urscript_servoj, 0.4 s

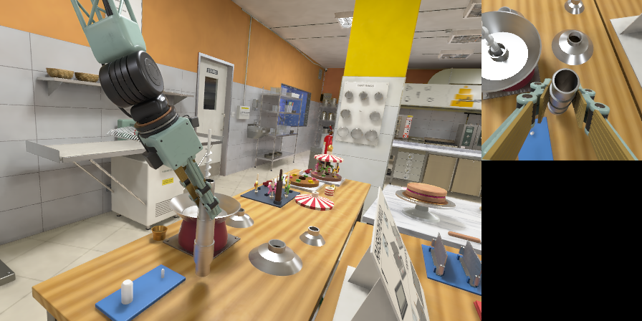R joints -14 33 124 97 21 47, 739 298 1093, 32 45 -84, 81 -58 0, 38. Torso joints 239. Camera 954 -295 1344, -22 95 -20, 97 24 9
servoj([-0.2406, 0.5718, 2.1582, 1.7003, 0.3679, 0.8117])
rq_move(200)
set_torso([0.239])

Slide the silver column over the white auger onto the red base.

servoj([-0.2510, 0.4377, 2.0998, 1.2186, 0.4029, 1.3130])
rq_move(218)
